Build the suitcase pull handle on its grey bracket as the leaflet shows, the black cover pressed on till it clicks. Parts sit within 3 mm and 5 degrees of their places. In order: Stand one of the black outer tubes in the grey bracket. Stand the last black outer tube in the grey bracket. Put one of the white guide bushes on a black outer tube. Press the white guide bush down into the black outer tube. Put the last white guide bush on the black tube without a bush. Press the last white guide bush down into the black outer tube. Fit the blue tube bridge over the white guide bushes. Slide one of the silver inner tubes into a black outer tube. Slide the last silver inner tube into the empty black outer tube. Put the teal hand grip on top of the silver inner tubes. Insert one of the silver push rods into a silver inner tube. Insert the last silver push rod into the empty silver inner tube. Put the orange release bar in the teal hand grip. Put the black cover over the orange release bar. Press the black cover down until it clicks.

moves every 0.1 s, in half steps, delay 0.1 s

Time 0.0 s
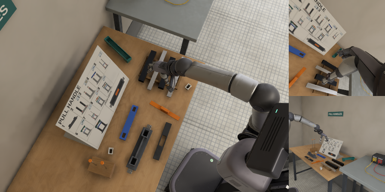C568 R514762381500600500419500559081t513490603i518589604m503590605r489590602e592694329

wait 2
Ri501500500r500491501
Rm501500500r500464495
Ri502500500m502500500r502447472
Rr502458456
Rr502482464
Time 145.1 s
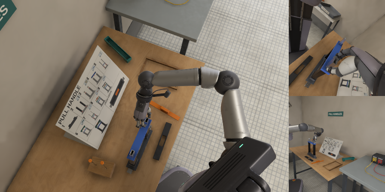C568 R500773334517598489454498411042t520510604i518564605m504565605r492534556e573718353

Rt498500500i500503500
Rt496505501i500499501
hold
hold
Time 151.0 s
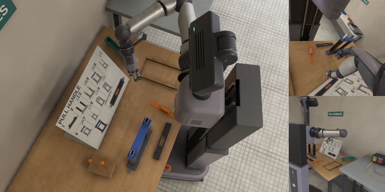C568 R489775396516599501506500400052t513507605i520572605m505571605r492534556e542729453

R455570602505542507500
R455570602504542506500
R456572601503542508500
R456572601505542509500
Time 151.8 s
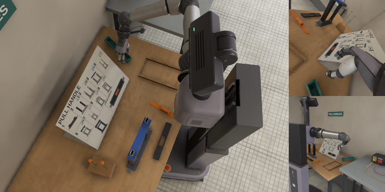C568 R473800431507600498457501410052t513507605i520572605m505571605r492534556e548734453

R456570601505542509500
R456568599505542509500
R457564593503540508500
R465554576504532506500
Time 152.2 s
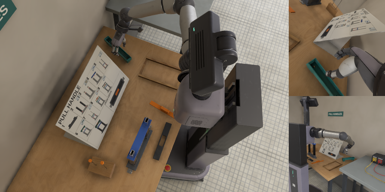C568 R466811448502600499436500423052t513507605i520572605m505571605r492534556e541734453

R472540558505524504500
R483524534503514504500
R492512516501508503500
R497506505
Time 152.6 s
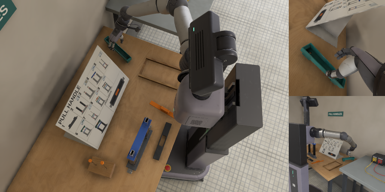C568 R462817456500600500428500430052t513507605i520572605m505571605r492534556e536735452

hold
hold
hold
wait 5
R502518496
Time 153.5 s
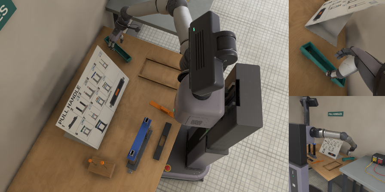C568 R462817457500600500428500431052t513507605i520572605m505571605r492534556e535735452

R502536496500502500500
R503550499
R500548500
R501534498
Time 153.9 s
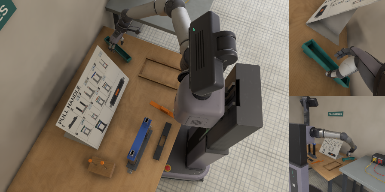C568 R462824456500600500427500431052t513507605i520572605m505571605r492534556e532737451

R501520498
hold
hold
hold
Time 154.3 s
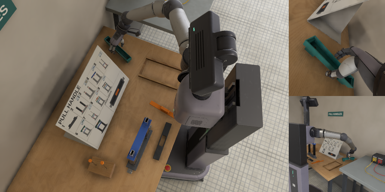C568 R462826456500600500427500431052t513507605i520572605m505571605r492534556e531738451

Rt501506500i498494500m498494500
Rt502514500i498485501m498486500
Ri499485500
hold
Rt500505499i500494499
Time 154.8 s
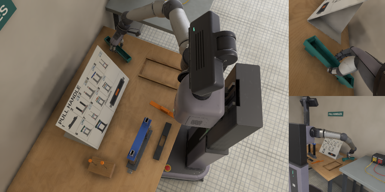C568 R462826456500600500427500431029t514517605i518559606m503559606r492534556e531738451

Rt501509498i499492499m500496499
Rt501513497i499493499m501495499
Rt501517496m501495498
Rt501520496m501494498
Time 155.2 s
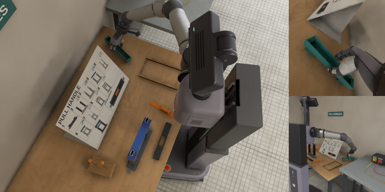C568 R462826456500600500427500431028t515518605i518558606m504559606r492534556e531738451

Rt501522495
Rt500523494m500493497
hold
hold
R499478497
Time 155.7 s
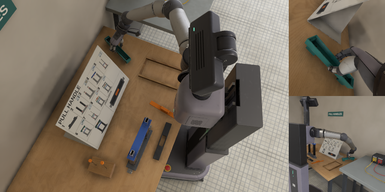C568 R462826456500600500427500431027t515522605i517561606m504561606r492534556e531738451

R498452495
R496424489500502500500
R493408483500504500500
R488390474501506498500
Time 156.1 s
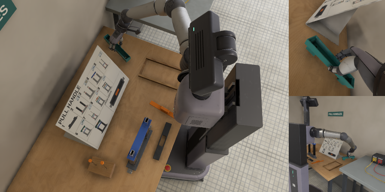C568 R462818456500600500427500432027t515522605i517561606m504561606r492534556e536734452

R484372470500506500500
R482360464500508500500
R483354463500508500500
R482352460500510500500
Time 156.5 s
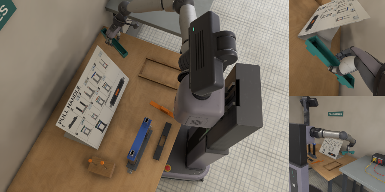C568 R459796451500600500424499435027t515522605i517561606m504561606r492534556e545732453

R482352460500510500500
R482352460500510500500
R481354457500510500500
R474360448500512500500e474470499
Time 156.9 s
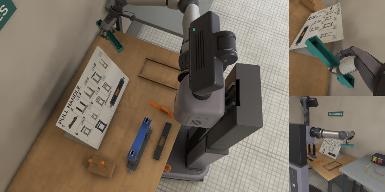C568 R456771444499600500421500439027t515522605i517561606m504561606r492534556e546729453

R468368433500514500500
R458392413498520499500
R448416392500524500500
R441450374500530500500
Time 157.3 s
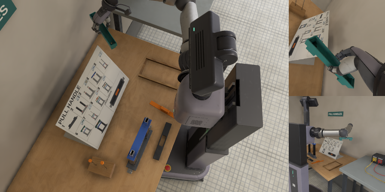C568 R450750433500600500415500447027t515522605i517561606m504561606r492534556e539722452

R435476364500532500500
R434496361499534502500
R434506361499534502500e416446457
R438510367499532502500e415450450
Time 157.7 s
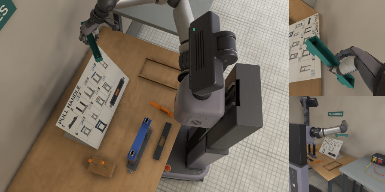C568 R439745410500600500407500464027t515522605i517561606m504561606r492534556e527711446

R443514379499528502500e419450443
R455512405499522502500e434460448
R467510431499516502500
R483506458499510502500
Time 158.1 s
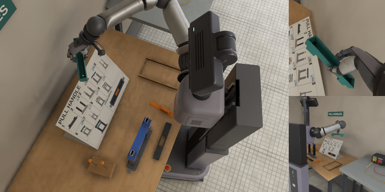C568 R430747391499600501402499479027t515522605i517561606m504561606r492534556e514704438

R491502478499506502500
hold
R499500497
hold
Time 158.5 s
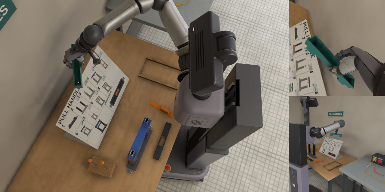C568 R428747387498600500402498482027t515522605i517561606m504561606r492534556e512703436

hold
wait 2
B498504498
B494510494
B489517488
